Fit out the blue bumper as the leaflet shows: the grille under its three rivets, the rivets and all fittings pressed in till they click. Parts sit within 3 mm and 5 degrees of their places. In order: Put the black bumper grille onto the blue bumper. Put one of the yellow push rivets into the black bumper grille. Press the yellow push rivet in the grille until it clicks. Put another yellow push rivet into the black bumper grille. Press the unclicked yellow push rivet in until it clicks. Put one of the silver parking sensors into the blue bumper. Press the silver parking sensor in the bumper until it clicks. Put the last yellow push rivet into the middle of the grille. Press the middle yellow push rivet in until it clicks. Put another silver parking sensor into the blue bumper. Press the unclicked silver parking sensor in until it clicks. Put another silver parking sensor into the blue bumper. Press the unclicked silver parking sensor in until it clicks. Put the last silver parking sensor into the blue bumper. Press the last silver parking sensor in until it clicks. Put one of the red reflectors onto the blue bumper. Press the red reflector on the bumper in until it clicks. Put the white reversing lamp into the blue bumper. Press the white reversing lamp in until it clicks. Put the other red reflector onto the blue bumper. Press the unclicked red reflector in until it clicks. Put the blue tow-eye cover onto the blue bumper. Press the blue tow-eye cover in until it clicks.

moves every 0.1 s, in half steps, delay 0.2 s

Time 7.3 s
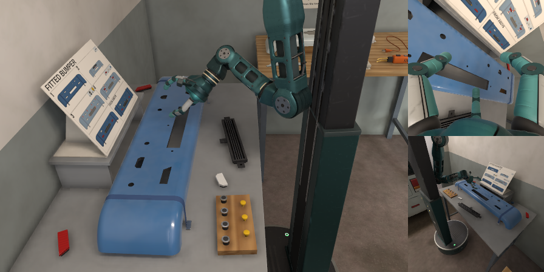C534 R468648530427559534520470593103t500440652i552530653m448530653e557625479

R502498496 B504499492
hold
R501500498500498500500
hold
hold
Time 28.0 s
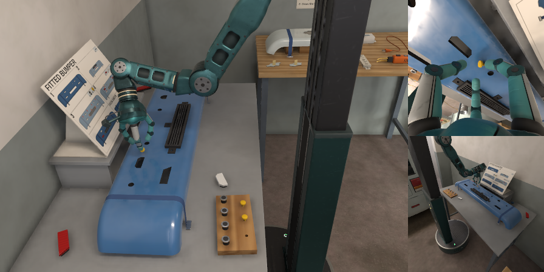C534 R437668497507600502482499598042t500471653i525514653m475515652e495616503

R506526507499490508500
R504532506498486510500
R503530503499486508500
R500524500500488504500
R500520500499492502500
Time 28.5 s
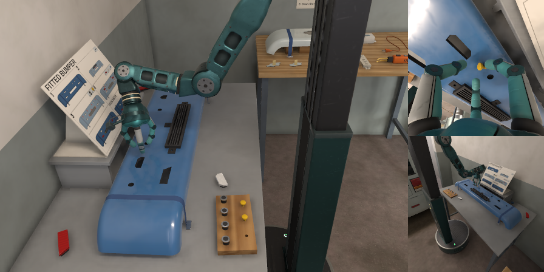C534 R438672498502600501475500597042t500471653i525514653m475515652e498617503

R500512500500496500500
R500506500500498500500
hold
hold
R500500500
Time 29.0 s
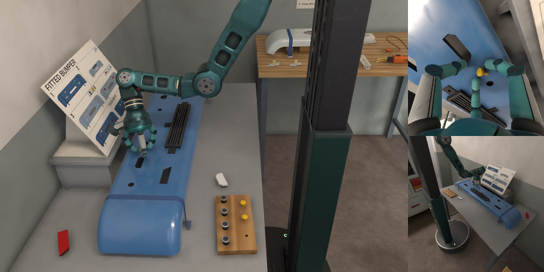C534 R438677498500600500469500595042t500471653i525514653m475515652e498617503

hold
Ri498499501m502499501
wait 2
Ri497498500m502499500
Rm503498500
Rm503498499
Rm503498499
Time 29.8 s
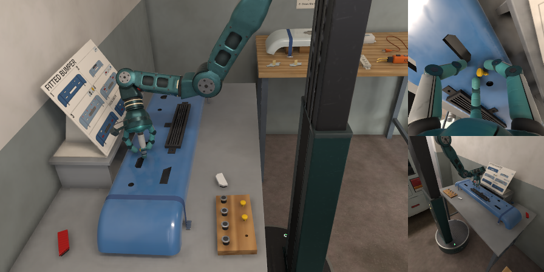C534 R438677498499600500469499595038t500471653i523513654m477513653e498617503

Ri499499500m503498499
hold
Rm503498500
Rm503498500
hold
Rm503498499
Rm504498499
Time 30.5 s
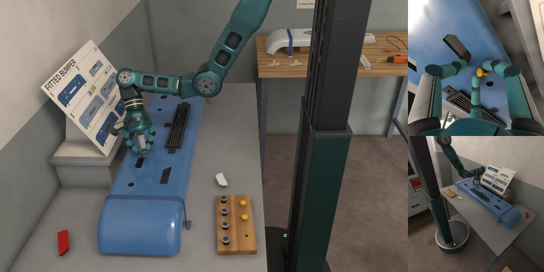C534 R438677498499600500469500595032t500471653i521512653m483510652e498617503

Rm504498499
Rm503498499
Rm503498499
Rm503498499
Rm503498499
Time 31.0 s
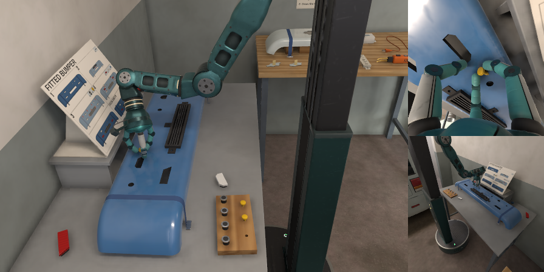C534 R438677498500600500469500595029t500471653i521512653m488507651e498617503

Rm504498498
hold
hold
hold
R500498500
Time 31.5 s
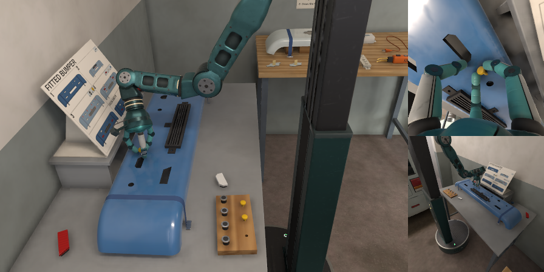C534 R438677498500600500469500595027t500471653i521512654m490505650e498617503

R500496500m501500500
Ri498498499
Ri498498499
Ri499498499
hold
